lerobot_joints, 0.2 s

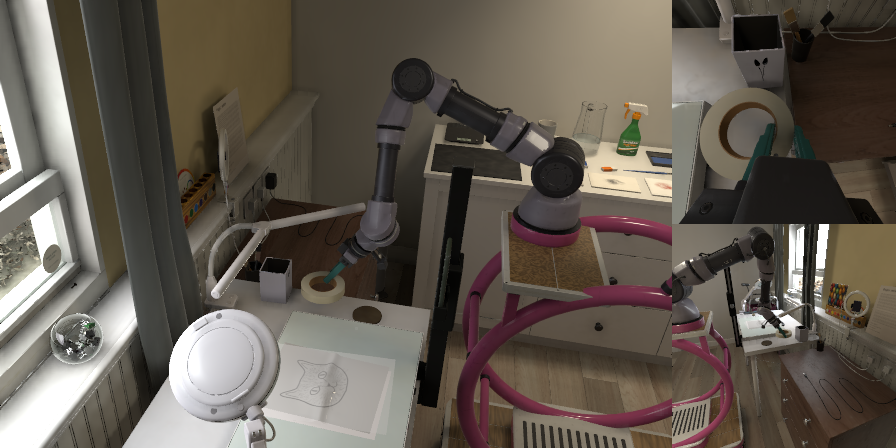R joints 8 62 29 120 -151 53 131, 792 10 136, 56 -9 -82, -17 -99 0, 26. Camera 479 1451 1173, 18 -85 -50, -98 -22 3
{"j1.pos": 8.3, "j2.pos": 61.6, "j3.pos": 28.6, "j4.pos": 119.6, "j5.pos": -151.3, "j6.pos": 53.3, "j7.pos": 130.6, "grip.pos": 33}

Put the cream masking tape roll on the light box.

{"j1.pos": 6.7, "j2.pos": 60.0, "j3.pos": 29.8, "j4.pos": 119.9, "j5.pos": -148.1, "j6.pos": 53.2, "j7.pos": 129.3, "grip.pos": 0}
